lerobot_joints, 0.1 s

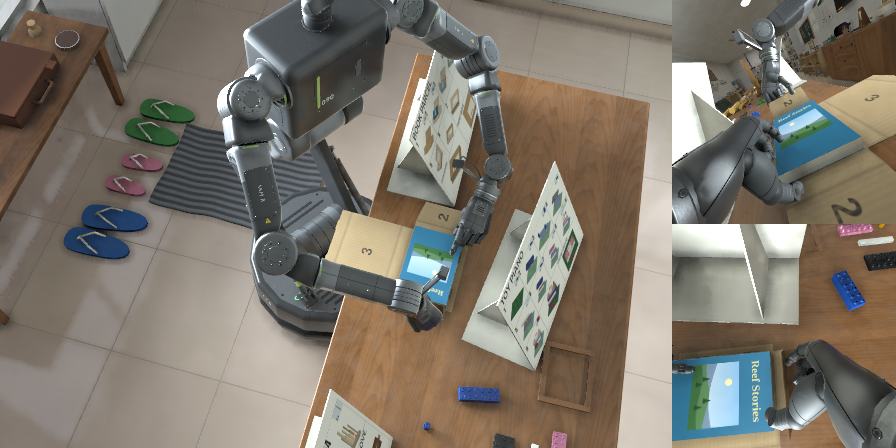R joints 53 25 -71 66 74 -61 41, 487 -81 56, -52 38 -76, 84 10 -53, 48, tips 15 5 123, 14 91 124, 6 44 75, -10 40 66, -22 39 60. L joints 24 41 -53 82 114 -34 -69, 411 111 31, 2 -45 -89, -50 77 -40, 45, tips 17 -7 123, 15 -89 124, 6 -44 75, -10 -40 66, -21 -39 60. Torso joints 366. Base. Camera 885 -711 1754, -37 31 -88, 65 76 0
{"right_j1.pos": 53.1, "right_j2.pos": 25.4, "right_j3.pos": -71.1, "right_j4.pos": 65.8, "right_j5.pos": 74.3, "right_j6.pos": -61.2, "right_j7.pos": 41.0, "right_grip.pos": 50, "right_thumb_x.pos": 15.2, "right_thumb_y.pos": 4.5, "right_thumb_z.pos": 123.1, "right_index_x.pos": 14.1, "right_index_y.pos": 90.9, "right_index_z.pos": 123.6, "right_middle_x.pos": 6.1, "right_middle_y.pos": 43.8, "right_middle_z.pos": 74.8, "right_ring_x.pos": -9.8, "right_ring_y.pos": 40.3, "right_ring_z.pos": 65.9, "right_little_x.pos": -21.6, "right_little_y.pos": 39.4, "right_little_z.pos": 59.8, "left_j1.pos": 23.8, "left_j2.pos": 40.9, "left_j3.pos": -53.2, "left_j4.pos": 82.2, "left_j5.pos": 113.9, "left_j6.pos": -34.4, "left_j7.pos": -69.3, "left_grip.pos": 47, "left_thumb_x.pos": 17.1, "left_thumb_y.pos": -6.6, "left_thumb_z.pos": 123.0, "left_index_x.pos": 14.9, "left_index_y.pos": -89.1, "left_index_z.pos": 123.9, "left_middle_x.pos": 6.0, "left_middle_y.pos": -43.7, "left_middle_z.pos": 74.7, "left_ring_x.pos": -9.9, "left_ring_y.pos": -40.0, "left_ring_z.pos": 66.4, "left_little_x.pos": -20.9, "left_little_y.pos": -39.3, "left_little_z.pos": 59.7, "t1.pos": 366.0, "forward.pos": 0.0, "left.pos": 0.0, "turn_left.pos": 0.0}

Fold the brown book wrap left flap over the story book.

{"right_j1.pos": 53.6, "right_j2.pos": 27.5, "right_j3.pos": -70.9, "right_j4.pos": 72.4, "right_j5.pos": 73.3, "right_j6.pos": -63.0, "right_j7.pos": 45.8, "right_grip.pos": 49, "right_thumb_x.pos": 14.9, "right_thumb_y.pos": 4.0, "right_thumb_z.pos": 123.3, "right_index_x.pos": 14.9, "right_index_y.pos": 88.8, "right_index_z.pos": 124.3, "right_middle_x.pos": 6.0, "right_middle_y.pos": 43.6, "right_middle_z.pos": 74.3, "right_ring_x.pos": -9.9, "right_ring_y.pos": 40.3, "right_ring_z.pos": 65.9, "right_little_x.pos": -21.4, "right_little_y.pos": 39.4, "right_little_z.pos": 59.9, "left_j1.pos": 22.7, "left_j2.pos": 39.9, "left_j3.pos": -52.1, "left_j4.pos": 80.8, "left_j5.pos": 115.1, "left_j6.pos": -34.9, "left_j7.pos": -72.1, "left_grip.pos": 48, "left_thumb_x.pos": 12.9, "left_thumb_y.pos": -5.1, "left_thumb_z.pos": 122.5, "left_index_x.pos": 14.9, "left_index_y.pos": -89.1, "left_index_z.pos": 123.9, "left_middle_x.pos": 6.0, "left_middle_y.pos": -43.7, "left_middle_z.pos": 75.0, "left_ring_x.pos": -10.0, "left_ring_y.pos": -40.1, "left_ring_z.pos": 65.6, "left_little_x.pos": -20.6, "left_little_y.pos": -39.3, "left_little_z.pos": 59.8, "t1.pos": 365.8, "forward.pos": 0.1, "left.pos": -0.2, "turn_left.pos": 0.0}
